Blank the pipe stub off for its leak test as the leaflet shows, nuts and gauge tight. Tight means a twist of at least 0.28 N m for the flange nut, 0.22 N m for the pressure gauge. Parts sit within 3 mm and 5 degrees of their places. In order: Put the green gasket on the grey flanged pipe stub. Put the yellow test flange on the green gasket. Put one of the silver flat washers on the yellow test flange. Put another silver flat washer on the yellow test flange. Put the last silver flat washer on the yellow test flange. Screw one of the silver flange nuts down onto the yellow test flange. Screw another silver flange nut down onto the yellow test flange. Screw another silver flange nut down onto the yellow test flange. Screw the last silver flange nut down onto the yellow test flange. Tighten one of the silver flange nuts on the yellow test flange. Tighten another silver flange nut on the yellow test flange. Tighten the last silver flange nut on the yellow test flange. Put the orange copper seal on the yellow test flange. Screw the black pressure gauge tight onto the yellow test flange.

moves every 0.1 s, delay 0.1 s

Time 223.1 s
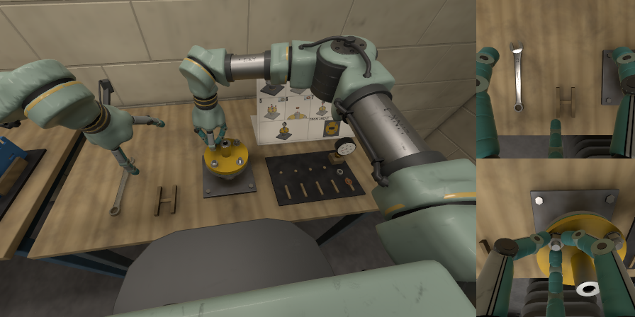C552 R477610351500600500592500461017t500483647i515509647m487508647e545541333 L428590334493588547580477556142t500582647i571459647m429459647e370533276 E492552

Rt500517490i478487485m521488486
Rt500521488i474485482m524486482
Ri476486483m523487483
Rt500519490
hold
Ri477485484
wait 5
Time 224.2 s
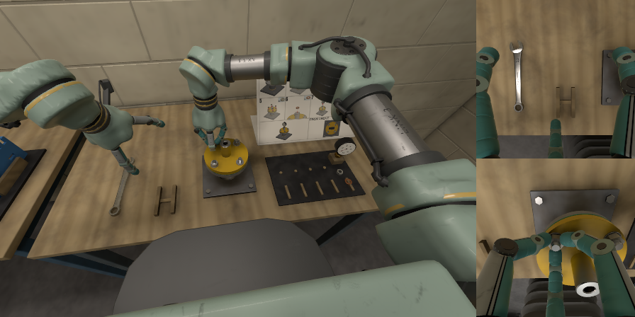C552 R477610351500600500592500461013t500485646i513508646m488507646e544542333 L428590334493588547580477556142t500582647i571459647m429459647e370533275 E492552

hold
R501498499500503501500
R501499499500506501500
R501499499500511500500
R501499498500514500500
R501499498500515500500
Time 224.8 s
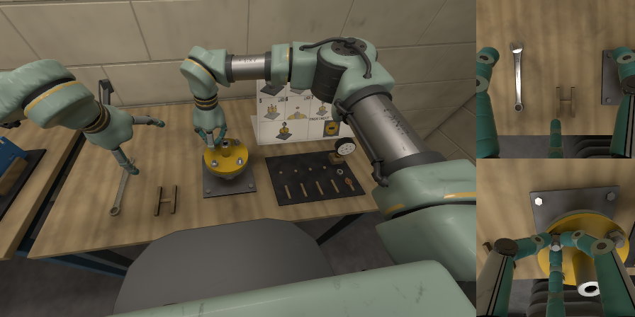C552 R477610351500600500589500455013t500485646i513507646m488507646e545542333 L428590334493588547580477556142t500582647i571459647m429459647e370533276 E492552

R501499499500514500500
R501499499500512500500
R501499499500511500500i474489483m520485485
R501499499500509500500t500521488i471488480m522483482
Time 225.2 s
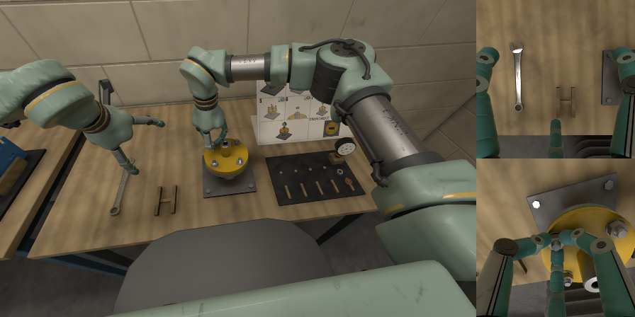C552 R477610351500600500579500439013t500486646i515505646m490509645e545543333 L428590334493588547580477556142t500582647i571459647m429459647e370533276 E492552

R501499499500508500500t500524486i467487477m524480479
R501499499500507500500t500526483i465485473m527478475
R501499498500506501500i464486473
R501499499500506501500m526477476
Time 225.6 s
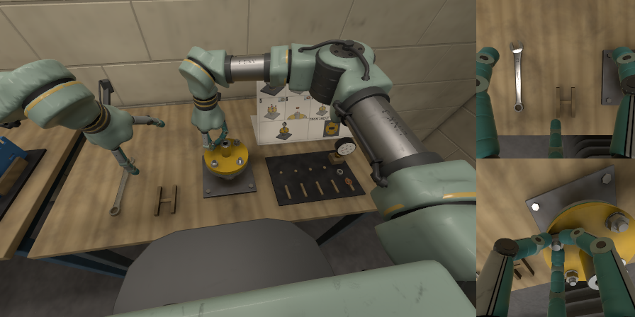C552 R477610351500600500573500431012t500486646i515504646m491509645e545543333 L428590334493588547580477556142t500582647i571459647m429459647e370533276 E492552

R501499499500507500500i464487473m525477476
R501499499500507500500
R501499499500506500500t501525484i463488473m524476476
R501499499499505501500
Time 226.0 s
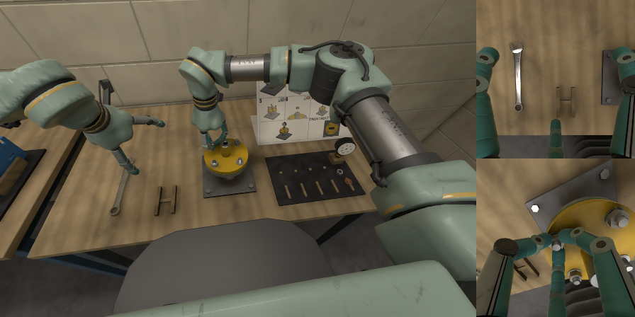C552 R477610351500600501567500426013t500486645i516504646m492510645e545544333 L428590334493588547580477556142t500582647i571459647m429459647e370533276 E492552

R501499499499504501500t501525484i462490473m523475476
hold
R501499499500503500500t501525484i461491473m523474476
R501499499500503500500
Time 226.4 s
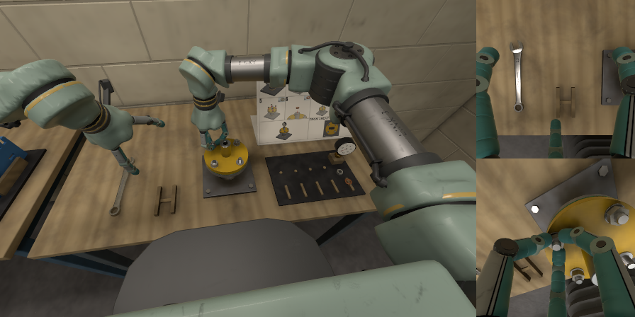C552 R476610351500600500565500424013t500486645i516503646m492510645e545544333 L428590334493588547580477556142t500582647i571459647m429459647e370533276 E492552

R501499499500503500500t501525484i461492472m522473476
R501499499500503501500t501525484i460492472m522472476
R501499499500503501500t501525484i460493472
R501499499500503501500t502525484m521471475
